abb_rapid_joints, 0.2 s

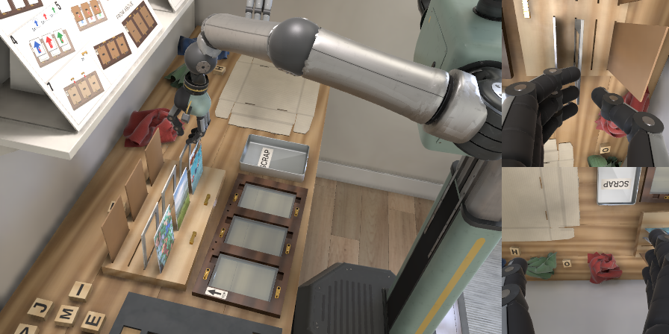R joints 142 36 -134 100 -76 37 52, 530 -281 408, 0 0 -100, 0 100 0, 126, tips 0 -75 145, 23 74 147, 0 74 147, -23 74 147. L joints 102 -5 -125 58 -60 19 -24, 669 -13 186, 17 0 -99, 98 -5 17, 13, tips 0 16 145, 23 -14 147, 0 -14 147, -23 -15 147. Torso joints 790. Base. Camera 414 912 963, 6 -73 -68, -99 -15 8
T_ROB_R: MoveAbsJ [141.9,36.4,-133.9,100.0,-75.5,37.3,52.4], vmax, fine, tool0;
T_ROB_R: g_MoveTo 126.1;
T_ROB_R: Set_thumb [0.0,-75.3,145.1];
T_ROB_R: Set_index [23.0,73.6,146.7];
T_ROB_R: Set_middle [0.0,73.6,146.7];
T_ROB_R: Set_ring [-23.0,73.6,146.7];
T_ROB_L: MoveAbsJ [101.9,-5.3,-124.8,58.3,-59.9,19.5,-24.4], vmax, fine, tool0;
T_ROB_L: g_MoveTo 12.5;
T_ROB_L: Set_thumb [0.0,15.9,144.9];
T_ROB_L: Set_index [23.0,-14.4,146.5];
T_ROB_L: Set_middle [0.0,-14.3,147.1];
T_ROB_L: Set_ring [-23.0,-14.7,146.6];
Set_torso [789.6];
Set_base [0.0,0.0,0.0];

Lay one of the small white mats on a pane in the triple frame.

T_ROB_L: MoveAbsJ [101.2,-4.9,-124.7,59.5,-59.4,18.1,-23.7], vmax, fine, tool0;
T_ROB_L: Set_thumb [0.0,16.2,145.4];
T_ROB_L: Set_index [23.0,-14.4,146.0];
T_ROB_L: Set_middle [0.0,-14.2,147.1];
T_ROB_L: Set_ring [-23.0,-14.5,147.1];
Set_base [-0.1,-0.1,0.0];
